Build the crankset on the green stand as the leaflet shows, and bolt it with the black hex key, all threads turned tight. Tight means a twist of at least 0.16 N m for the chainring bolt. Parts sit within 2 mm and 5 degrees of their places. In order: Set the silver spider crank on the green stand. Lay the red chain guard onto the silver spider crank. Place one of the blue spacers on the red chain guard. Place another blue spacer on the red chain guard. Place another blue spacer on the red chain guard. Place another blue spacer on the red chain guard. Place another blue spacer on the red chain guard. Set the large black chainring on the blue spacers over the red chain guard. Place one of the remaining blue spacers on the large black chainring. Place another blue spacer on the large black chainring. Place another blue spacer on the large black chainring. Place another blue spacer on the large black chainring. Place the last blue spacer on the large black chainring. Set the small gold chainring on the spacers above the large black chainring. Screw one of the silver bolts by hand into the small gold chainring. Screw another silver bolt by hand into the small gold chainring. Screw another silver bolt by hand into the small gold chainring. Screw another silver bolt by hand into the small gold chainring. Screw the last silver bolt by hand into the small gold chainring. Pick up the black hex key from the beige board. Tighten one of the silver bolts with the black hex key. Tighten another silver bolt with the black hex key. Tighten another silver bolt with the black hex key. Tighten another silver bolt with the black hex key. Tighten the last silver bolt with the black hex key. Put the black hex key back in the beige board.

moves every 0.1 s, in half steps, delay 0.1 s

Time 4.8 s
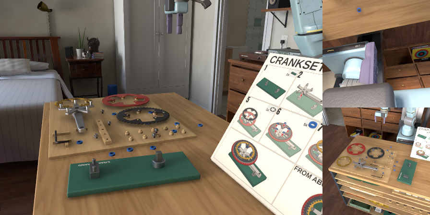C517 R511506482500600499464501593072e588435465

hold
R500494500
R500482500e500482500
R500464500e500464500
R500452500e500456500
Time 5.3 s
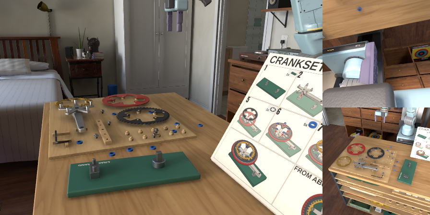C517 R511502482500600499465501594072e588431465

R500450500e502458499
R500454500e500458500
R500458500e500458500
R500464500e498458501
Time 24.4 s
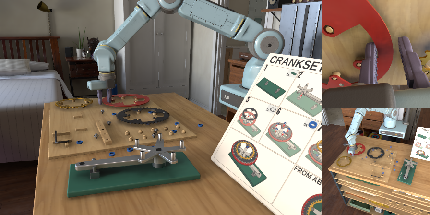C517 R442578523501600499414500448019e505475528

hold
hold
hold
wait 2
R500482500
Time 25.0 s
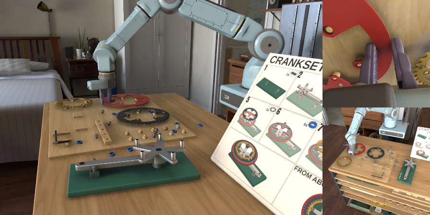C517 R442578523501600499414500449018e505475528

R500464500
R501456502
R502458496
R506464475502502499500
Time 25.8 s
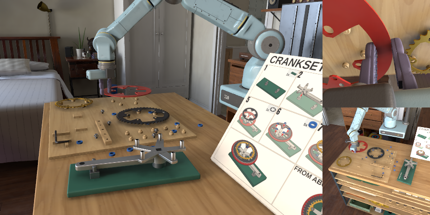C517 R446565507500600498411500454018e510464518

R527494392502508499500
R530494388500508500500
R529494391500510500500
R527494392500510500500
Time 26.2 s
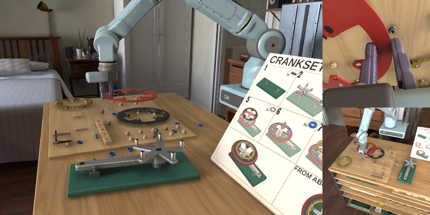C517 R451563486501600499409500459018e512462504

R527496392502508499500
R529494391500508500500
R530494388500510500500
R527494392499510498500e520510426
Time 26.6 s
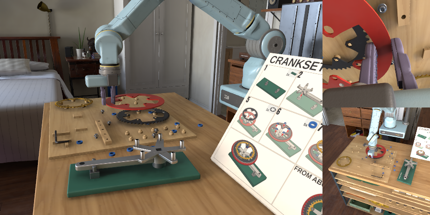C517 R457562462500600499406500466018e516462489

R527496392499510498500e520514426
R530494388500510500500e522518428
R529494391502510499500
R527494392500508500500
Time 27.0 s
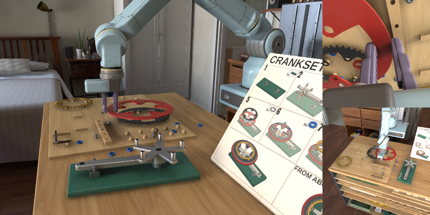C517 R463561438500600499404500473018e520466473

R527494392500508500500
R529494391500510500500
R527496392500510500500
R525496400500508500500
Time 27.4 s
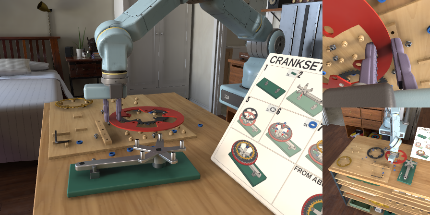C517 R468560415500600499402500480018e525474460

R523496408500508500500
R520500422500506500500
R516506434500506500500
R514512449
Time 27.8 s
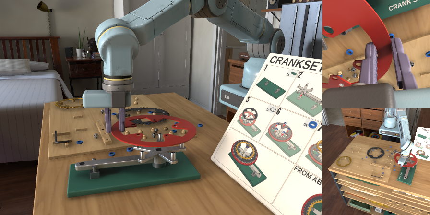C517 R473560396500600499401500486018e529486449

R510516466499502498500
R506512482499502498500
R501504494
hold
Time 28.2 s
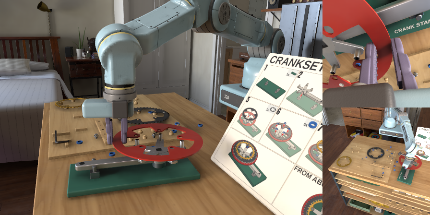C517 R474563389500600499401500488018e529492446

hold
hold
hold
R502500496
R504502491501502497500
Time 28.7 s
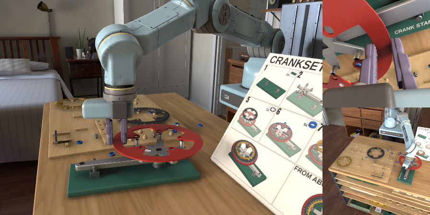C517 R474563389500600499401500488018e529492446

hold
R502504499
R501506502
R500510500
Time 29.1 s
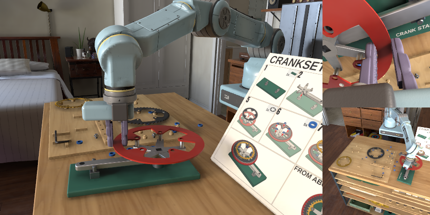C517 R475564388501600499401501489018e529494446

R500508500
hold
hold
hold
R500504500
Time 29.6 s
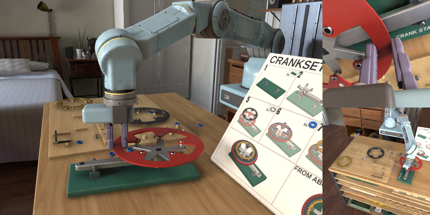C517 R475565388501600499401501489018e529495446

R500510500
R500514500
R500512500
R501508502
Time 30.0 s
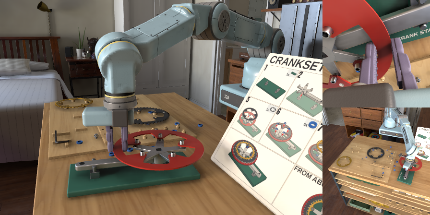C517 R475567388501600500401501489018e529497445

hold
hold
hold
R500500500500500500510
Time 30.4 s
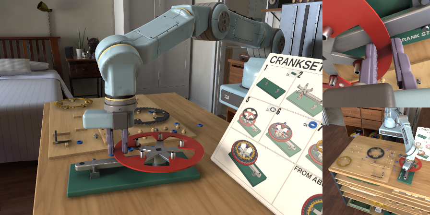C517 R475568388501600499401501489018e529496445

R500500500500500500508
hold
hold
hold
R502496499
